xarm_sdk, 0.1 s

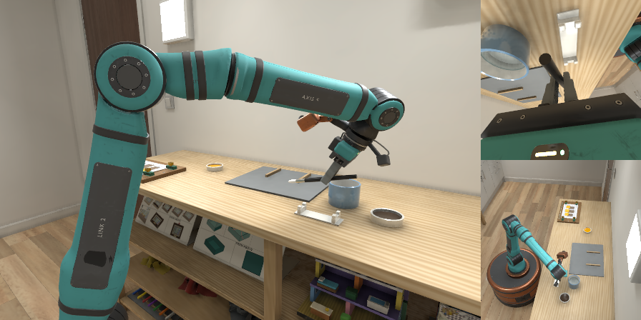R 662 -183 948, -16 49 -86, -95 -31 0, 11. Base. Camera 36 -621 1180, 58 78 -23, 80 -60 -2
arm.set_servo_cartesian([662.3, -182.7, 948.2, -179.9, 30.7, -72.0])
arm.set_gripper_position(89)
base.move(0.0, 0.0, 0.0)

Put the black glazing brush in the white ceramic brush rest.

arm.set_servo_cartesian([636.7, -177.7, 921.1, -180.0, 41.2, -75.1])
arm.set_gripper_position(2)
base.move(0.0, -0.1, 0.0)
